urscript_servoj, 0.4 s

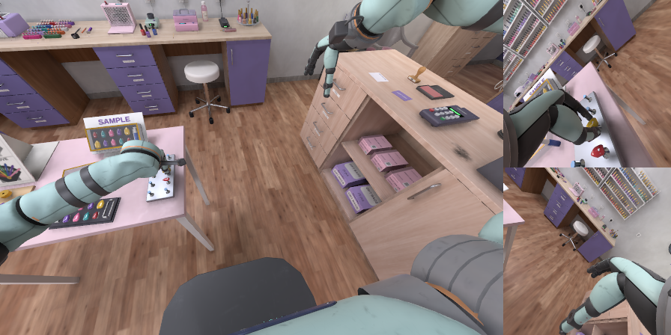R joints 127 90 -99 117 -115 79 -147, 500 -267 322, 0 0 -100, 100 0 0, 81, tips 13 -10 103, 18 89 104, 3 90 105. L joints 56 50 -55 111 63 -104 112, 527 173 40, 0 0 -100, -97 -22 0, 7, tips 13 -26 104, 13 -53 105, 5 -37 62. Torso joints 216. Base. Camera 152 -19 528, 55 -16 -82, -23 -97 4
servoj([2.2241, 1.5762, -1.7214, 2.0415, -1.9986, 1.3825, -2.5718]) # right
rq_move(0) # right
set_thumb([0.013, -0.010, 0.103]) # right
set_index([0.018, 0.089, 0.104]) # right
set_middle([0.003, 0.090, 0.105]) # right
servoj([0.9763, 0.8726, -0.9546, 1.9440, 1.0946, -1.8220, 1.9547]) # left
rq_move(234) # left
set_thumb([0.013, -0.026, 0.104]) # left
set_index([0.013, -0.053, 0.105]) # left
set_middle([0.005, -0.037, 0.062]) # left
set_torso([0.216])
set_base([0.000, 0.000, 0.0000])

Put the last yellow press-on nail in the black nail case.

servoj([0.9857, 0.8779, -0.9471, 1.9519, 1.1157, -1.8375, 1.9591]) # left
rq_move(255) # left
set_thumb([0.014, -0.028, 0.103]) # left
set_index([0.014, -0.048, 0.104]) # left
set_middle([0.005, -0.037, 0.058]) # left
set_base([0.000, 0.000, -0.0001])
